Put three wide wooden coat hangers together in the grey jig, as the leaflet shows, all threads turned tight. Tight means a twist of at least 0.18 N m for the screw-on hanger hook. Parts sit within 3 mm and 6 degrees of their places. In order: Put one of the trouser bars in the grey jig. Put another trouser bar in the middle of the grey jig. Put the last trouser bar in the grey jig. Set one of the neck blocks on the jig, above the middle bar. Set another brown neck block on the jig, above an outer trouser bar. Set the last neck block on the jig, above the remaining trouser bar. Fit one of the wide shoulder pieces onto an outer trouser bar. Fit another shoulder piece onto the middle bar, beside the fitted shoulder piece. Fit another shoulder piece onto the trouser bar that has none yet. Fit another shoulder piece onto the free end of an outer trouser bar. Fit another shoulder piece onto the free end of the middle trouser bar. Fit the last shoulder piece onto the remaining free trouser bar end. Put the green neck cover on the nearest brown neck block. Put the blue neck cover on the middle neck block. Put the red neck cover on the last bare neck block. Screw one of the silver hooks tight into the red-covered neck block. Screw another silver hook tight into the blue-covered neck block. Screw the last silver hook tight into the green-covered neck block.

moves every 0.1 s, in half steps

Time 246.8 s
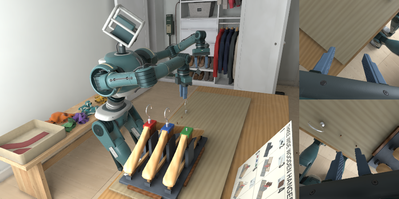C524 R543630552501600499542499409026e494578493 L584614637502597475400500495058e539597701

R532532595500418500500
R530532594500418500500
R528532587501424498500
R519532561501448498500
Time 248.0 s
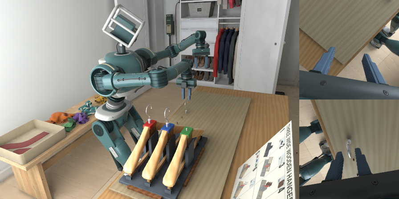C524 R550643574501600499588499453026e507587513 L584614637502597475400500495058e539597701

R498564499
R500564497
R500554500501498498500
R500540500
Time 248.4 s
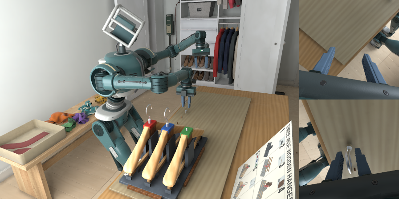C524 R550657574501600500589499454026e508594512 L584614637502597475400500495058e539597701

R500528500500500500500
R500514500
R500504500
hold
R500500500500500500474
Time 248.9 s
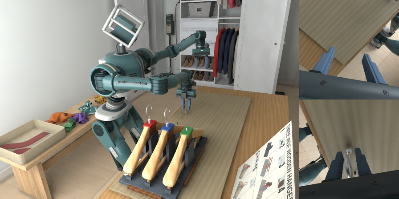C524 R550660574501600499588499453026e508596513 L584614637502597475400500495058e539597701

hold
hold
hold
hold
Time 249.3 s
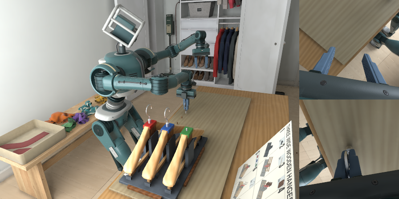C524 R550660574501600500588499453004e508596513 L584614637502597475400500495058e539597701

hold
hold
hold
R500484500
R500468500
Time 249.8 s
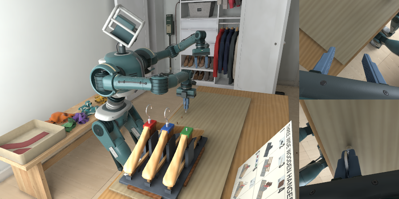C524 R550657574501600499588499453003e508595512 L584614637502597475400500495058e539597701

R499452494
R499446484500498500500
R494448454500494500500
R489456424500490500500e466470438
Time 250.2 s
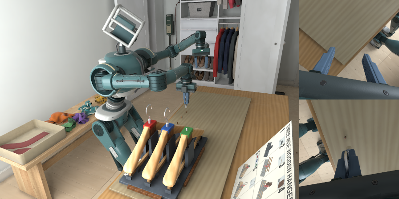C524 R549646567502600499590498456003e506590508 L584614637502597475400500495058e539597701

R485460399500486500500
R483462391499484502500
R483462388500484503500
R483462388499484502500
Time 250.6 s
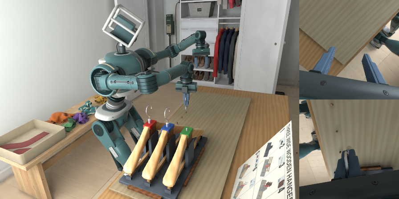C524 R546638544501600500594499467003e495585492 L584614637502597475400500495058e539597701

R484462387500486500500
R486464388500486500500
R484464387499484502500
R483464388499484502500
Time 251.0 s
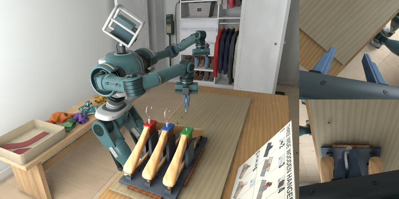C524 R542630519501600500598499478003e481584479 L584614637502597475400500495058e539597701

R483462388500484500500
R484462387498484499500
R484462387497486500500
R486464388499486502500e456486482
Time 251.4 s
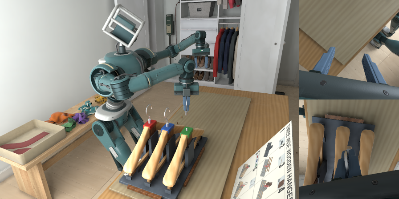C524 R538622495501600500599499489003e469583472 L584614637502597475400500495058e539596701

R486464388500484500500
R484462387500484500500
R484462387498484499500
R485464389497484500500
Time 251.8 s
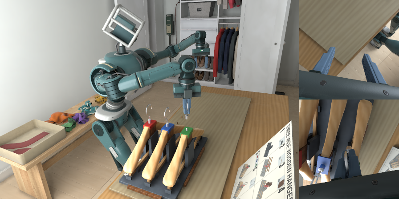C524 R535614470501600500600499501003e463580470 L584614637502597475400500495058e539597701

R484466394499486502500
R487472406499488502500
R492494440498490499500
R499514472
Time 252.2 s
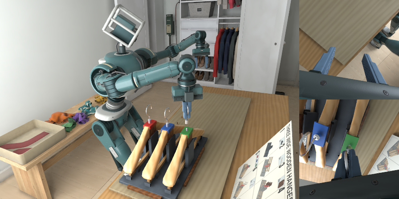C524 R532610454501600501600499509003e463579470 L584614637502597475400500495058e539597701

R500514490
R501506498
hold
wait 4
R502500501
